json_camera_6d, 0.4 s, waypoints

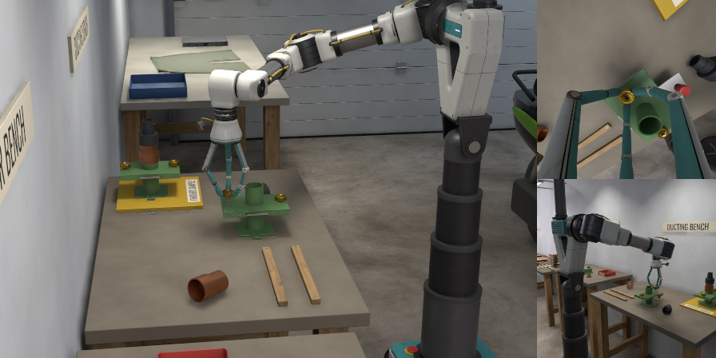R -110 34 2231, 0 94 33, 89 -16 44, 25, tips 0 -18 199, 16 9 199, -17 10 199. Camera 1707, 0 -94 -33
{"arm": {"position": [-0.110, 0.034, 2.231], "rotation": [-0.463, -0.291, 0.837, 0.886, -0.156, 0.436], "gripper": 0.025, "thumb": [0.000, -0.018, 0.199], "index": [0.016, 0.009, 0.199], "middle": [-0.017, 0.010, 0.199]}}

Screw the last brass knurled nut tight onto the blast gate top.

{"arm": {"position": [-0.110, 0.045, 2.236], "rotation": [-0.463, -0.291, 0.837, 0.886, -0.156, 0.436], "gripper": 0.010, "thumb": [0.000, -0.009, 0.196], "index": [0.000, 0.004, 0.194], "middle": [-0.001, 0.002, 0.193]}}
